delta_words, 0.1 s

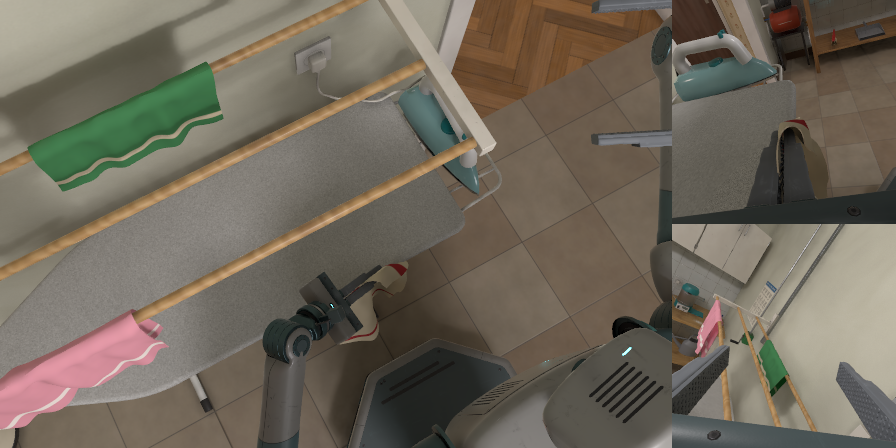R 291 651 355, -100 7 -3, -6 -44 90, 128. L 86 1350 282, 66 47 58, 58 16 -80, 2. Camera 2295, 0 96 28, 100 0 0

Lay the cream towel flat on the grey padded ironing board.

R right 0 tipaway 0 L left 31 down 13 away 52 tipaway 1 ccw 1 tipleft 1 close 2
